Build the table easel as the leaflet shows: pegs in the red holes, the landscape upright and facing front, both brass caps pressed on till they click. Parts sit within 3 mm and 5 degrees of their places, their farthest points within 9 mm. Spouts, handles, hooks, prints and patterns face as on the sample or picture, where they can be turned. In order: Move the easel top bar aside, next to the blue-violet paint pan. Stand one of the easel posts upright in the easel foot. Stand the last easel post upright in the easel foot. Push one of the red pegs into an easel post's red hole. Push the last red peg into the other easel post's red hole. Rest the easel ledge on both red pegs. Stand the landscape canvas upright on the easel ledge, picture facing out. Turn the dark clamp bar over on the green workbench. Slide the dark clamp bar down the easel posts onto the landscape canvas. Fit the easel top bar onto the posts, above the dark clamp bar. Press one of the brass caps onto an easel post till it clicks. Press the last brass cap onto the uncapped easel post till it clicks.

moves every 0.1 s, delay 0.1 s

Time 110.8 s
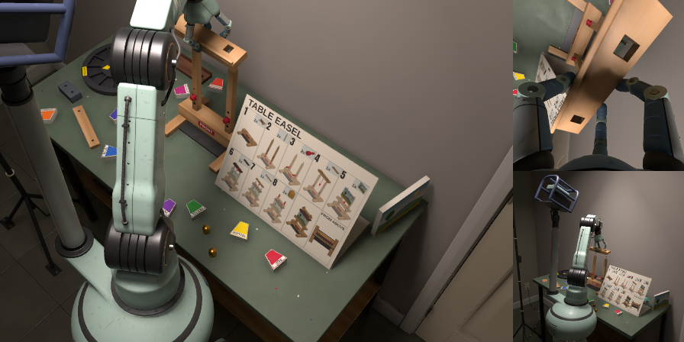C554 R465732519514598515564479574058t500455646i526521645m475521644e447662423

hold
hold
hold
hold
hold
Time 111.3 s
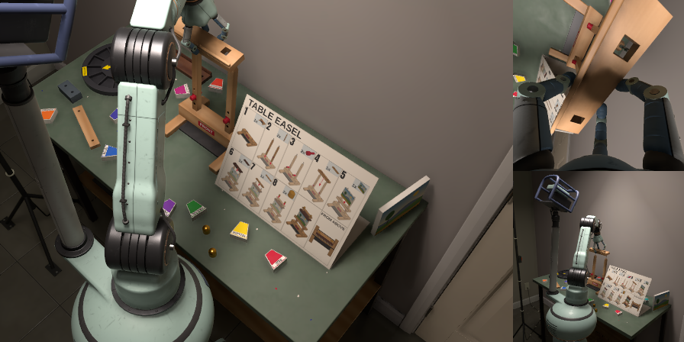C554 R464734520513598515564480574058t500455646i526521645m475521644e447662424

hold
R504504505498500501500
R508508510497500502500
R511511513497501503500
R510513512496501504500
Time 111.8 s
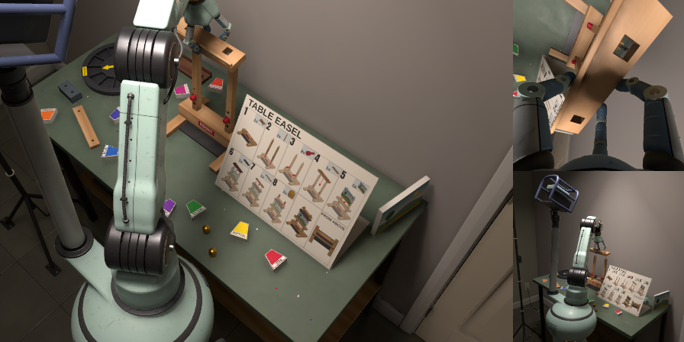C554 R465735522512598513565483574058t500455646i526521645m475521644e448665428

R506515507495501504500
R502517502495500504500
R500517500496500505500
R500517499495500505500
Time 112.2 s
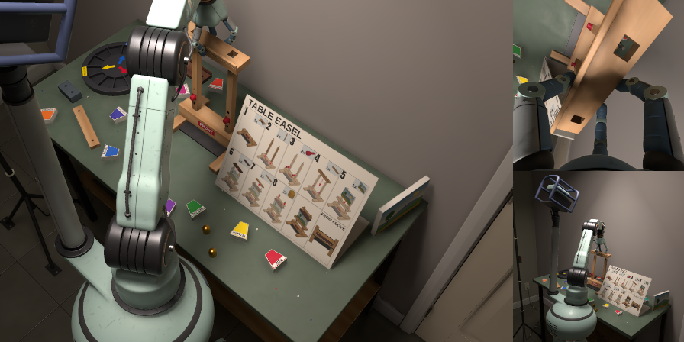C554 R468742525506600506566492575058t500455646i526521645m475521644e451671436

R500515499495500504500
R499514499496499504500
R499516499496499504500
R499520499496500504500m509487496
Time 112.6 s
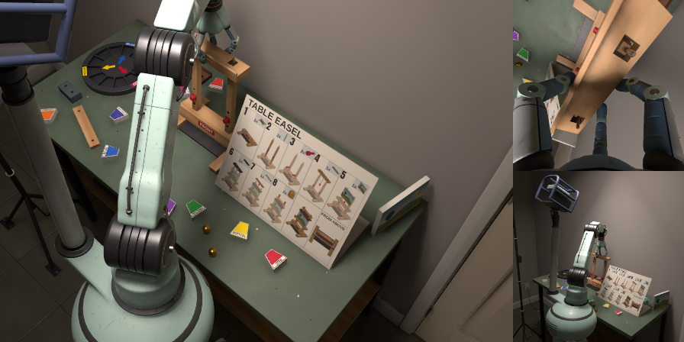C554 R468749524499600499566502575058t500455646i526521645m475521644e453676440

R498525498
R498531496
R497532496
R497533496
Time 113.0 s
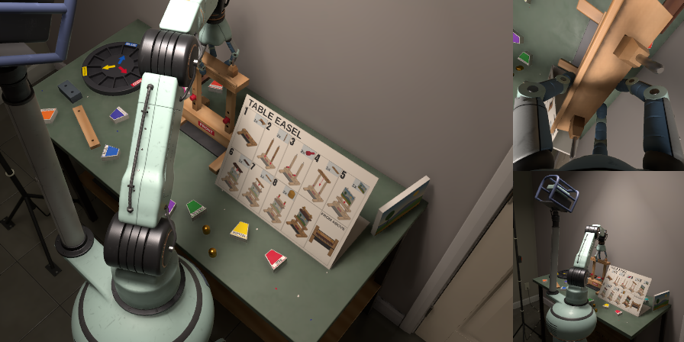C554 R467760523496600495566507575058t500455646i526521645m475521644e454679443

R497533496
R497533496
R496532496
R496531496
